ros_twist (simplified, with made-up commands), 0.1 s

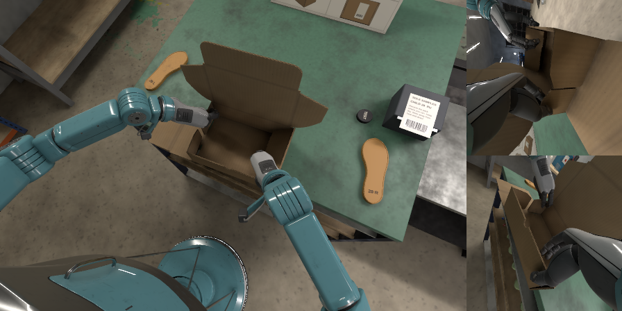R 466 -99 57, -1 2 -100, 77 64 0, 42, tips 16 18 124, 21 76 126, 5 75 125. L 573 118 60, 63 2 -77, -8 100 -5, 0, tips 14 -40 124, 22 -51 126, 5 -52 125. Base. Camera 309 -160 707, 26 22 -94, 45 -89 -8

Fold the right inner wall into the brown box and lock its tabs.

right_twist: {linear: {x: 0.007, y: -0.021, z: -0.038}, angular: {x: -0.10, y: 0.24, z: 0.01}}
right_gripper: {position: 0.046}
right_thumb: {thumb_x: -0.004, thumb_y: -0.062, thumb_z: 0.001}
right_index: {index_x: 0.005, index_y: 0.058, index_z: 0.001}
right_middle: {middle_x: 0.001, middle_y: 0.072, middle_z: -0.001}
left_twist: {linear: {x: 0.000, y: 0.000, z: 0.000}, angular: {x: 0.00, y: 0.00, z: 0.00}}
left_gripper: {position: 0.000}
left_thumb: {thumb_x: 0.000, thumb_y: 0.000, thumb_z: 0.000}
left_index: {index_x: 0.000, index_y: 0.000, index_z: 0.000}
left_middle: {middle_x: 0.000, middle_y: 0.000, middle_z: 0.000}
cmd_vel: {linear: {x: 0.000, y: 0.000}, angular: {z: 0.00}}
